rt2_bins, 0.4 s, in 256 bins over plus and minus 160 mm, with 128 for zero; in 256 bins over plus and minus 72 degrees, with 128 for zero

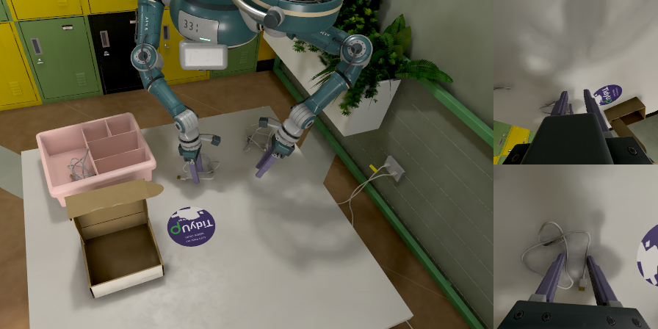R 267 76 764, -4 17 -99, 97 24 0, 44. L 247 279 872, 24 -34 -91, 93 33 12, 31. Camera 1058 471 1762, -66 -19 -72, -38 92 10

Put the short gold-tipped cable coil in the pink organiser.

0 128 128 128 128 128 128 134 128 128 128 128 128 128 156
